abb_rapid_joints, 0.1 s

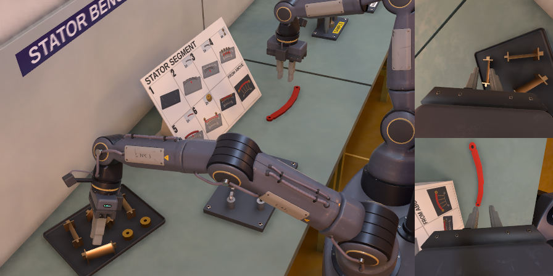R joints 4 13 -1 92 -20 74 -85, 441 -314 150, 0 1 -100, -100 8 0, 24. L joints 3 54 -5 46 -47 76 50, 654 405 74, 5 49 -87, 72 -62 -31, 24. Torso joints 480. Base. Camera -8 985 1039, 38 -67 -64, -89 -45 -6
T_ROB_R: MoveAbsJ [4.0,13.1,-0.9,91.7,-19.7,74.2,-85.0], vmax, fine, tool0;
T_ROB_R: g_MoveTo 23.9;
T_ROB_L: MoveAbsJ [3.0,54.2,-4.6,45.8,-46.7,75.8,49.6], vmax, fine, tool0;
T_ROB_L: g_MoveTo 23.8;
Set_torso [480.1];
Set_base [0.0,0.0,0.0];

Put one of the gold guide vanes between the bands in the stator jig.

T_ROB_R: MoveAbsJ [4.1,13.5,-1.1,91.1,-20.4,74.5,-85.3], vmax, fine, tool0;
T_ROB_L: MoveAbsJ [3.1,54.3,-4.7,46.6,-46.7,74.8,50.1], vmax, fine, tool0;
Set_base [0.0,0.1,0.0];
